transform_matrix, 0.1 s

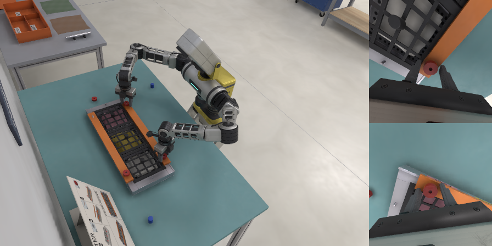R 436 -221 71, 0 0 -100, -62 78 0, 46. L 434 225 70, 0 0 -100, -92 -39 0, 46. Base. Camera 913 960 1267, -43 -54 -73, -84 54 9
right matrix: -0.783 -0.622 -0.002 0.436 -0.622 0.783 -0.002 -0.221 0.003 -0.001 -1.000 0.071; gripper: 0.046
left matrix: 0.389 -0.921 0.004 0.434 -0.921 -0.389 0.000 0.225 0.001 -0.003 -1.000 0.070; gripper: 0.046
base: 0.000 0.000 0.000

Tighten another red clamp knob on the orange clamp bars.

right matrix: -0.788 -0.616 -0.002 0.436 -0.616 0.788 -0.002 -0.221 0.003 -0.001 -1.000 0.071; gripper: 0.020
left matrix: 0.388 -0.922 0.004 0.434 -0.922 -0.388 0.000 0.225 0.001 -0.003 -1.000 0.070; gripper: 0.020
